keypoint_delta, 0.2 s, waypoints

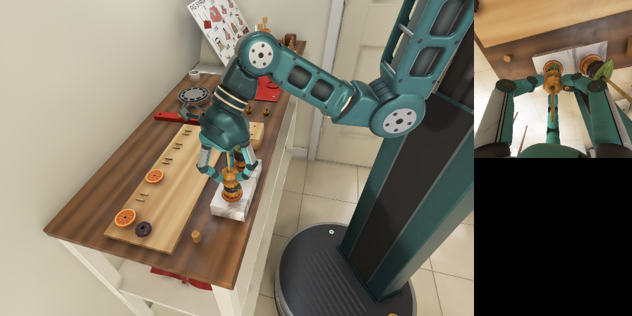R -42 402 387, -1 100 0, 86 1 51, 34, tips 0 -26 152, 22 13 152, -21 12 152. Base. Camera 1356, -5 69 73, 100 7 0

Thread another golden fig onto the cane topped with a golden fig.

R499471500498500497506500503t500498500i501501500m499501500 B500500500
